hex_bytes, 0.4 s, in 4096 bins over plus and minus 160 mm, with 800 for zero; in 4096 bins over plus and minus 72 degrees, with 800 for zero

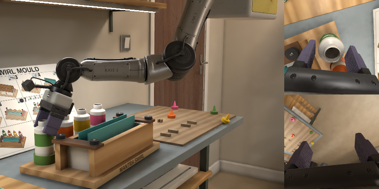R 505 -148 2070, 0 100 0, 92 0 39, 94. L -271 265 1037, -36 90 -23, -55 0 84, 66. Base. Camera 388, 0 16 99, 100 0 0

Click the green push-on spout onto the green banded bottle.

8008008008008008000008008DC5077FE80281F6D4800800800
